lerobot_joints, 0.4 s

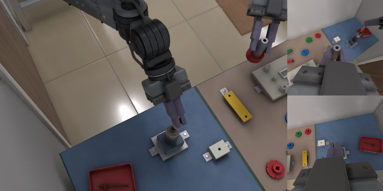R joints -4 10 -25 109 25 -58 2, 523 -157 222, 71 0 -71, 1 -100 0, 4. L joints -9 24 -12 118 -38 -34 30, 462 112 260, 63 -53 -56, -64 -77 0, 24. Torso joints 601. Camera 697 -345 914, -36 19 -91, 47 88 0
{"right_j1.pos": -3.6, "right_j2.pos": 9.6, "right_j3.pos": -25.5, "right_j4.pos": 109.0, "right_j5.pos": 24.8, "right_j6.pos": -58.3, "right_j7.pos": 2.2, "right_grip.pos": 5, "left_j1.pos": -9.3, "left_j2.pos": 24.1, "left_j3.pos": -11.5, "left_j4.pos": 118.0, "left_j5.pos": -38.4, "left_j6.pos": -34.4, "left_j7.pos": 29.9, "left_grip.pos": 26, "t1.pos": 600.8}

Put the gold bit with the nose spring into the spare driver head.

{"right_j1.pos": -4.2, "right_j2.pos": 9.7, "right_j3.pos": -25.0, "right_j4.pos": 109.0, "right_j5.pos": 24.2, "right_j6.pos": -57.9, "right_j7.pos": 2.5, "right_grip.pos": 0, "left_j1.pos": -9.4, "left_j2.pos": 24.1, "left_j3.pos": -11.5, "left_j4.pos": 118.0, "left_j5.pos": -38.3, "left_j6.pos": -34.4, "left_j7.pos": 29.9, "left_grip.pos": 0, "t1.pos": 600.9}
